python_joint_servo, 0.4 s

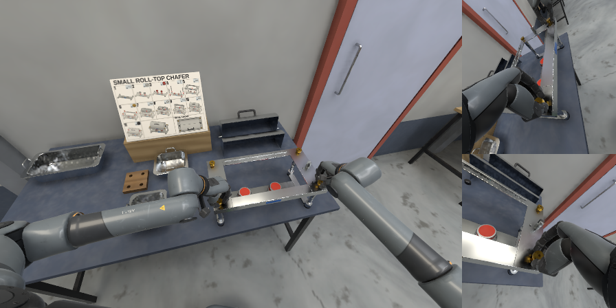R joints 12 48 -26 104 27 -59 37, 592 -294 188, 1 1 -100, 100 1 1, 16, tips 15 29 123, 25 61 124, 6 62 124, -14 42 57. L joints 23 58 -57 127 30 -53 32, 459 89 189, 0 1 -100, -74 67 1, 13, tips 21 -32 122, 25 -59 123, 6 -64 123, -13 -41 58. Torso joints 800. Base. Camera 128 10 777, 70 8 -71, 12 -99 0
right.servo_j([0.215, 0.834, -0.462, 1.815, 0.469, -1.035, 0.645])
right.gripper.move(0.016)
right.move_thumb(0.015, 0.029, 0.123)
right.move_index(0.025, 0.061, 0.124)
right.move_middle(0.006, 0.062, 0.124)
right.move_ring(-0.014, 0.042, 0.057)
left.servo_j([0.402, 1.013, -0.995, 2.214, 0.521, -0.918, 0.552])
left.gripper.move(0.013)
left.move_thumb(0.021, -0.032, 0.122)
left.move_index(0.025, -0.059, 0.123)
left.move_middle(0.006, -0.064, 0.123)
left.move_ring(-0.013, -0.041, 0.058)
torso.move(0.800)
base.move(0.000, 0.000, 0.000)

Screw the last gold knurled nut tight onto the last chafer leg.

right.servo_j([0.221, 0.828, -0.468, 1.798, 0.469, -1.029, 0.643])
right.gripper.move(0.001)
right.move_thumb(0.020, 0.058, 0.113)
right.move_index(0.024, 0.050, 0.120)
right.move_middle(0.006, 0.049, 0.119)
right.move_ring(-0.013, 0.042, 0.057)
left.servo_j([0.517, 1.078, -1.044, 2.174, 0.796, -0.797, 0.252])
left.gripper.move(0.000)
left.move_thumb(0.017, -0.053, 0.114)
left.move_index(0.025, -0.052, 0.120)
left.move_middle(0.006, -0.055, 0.119)
left.move_ring(-0.013, -0.042, 0.056)
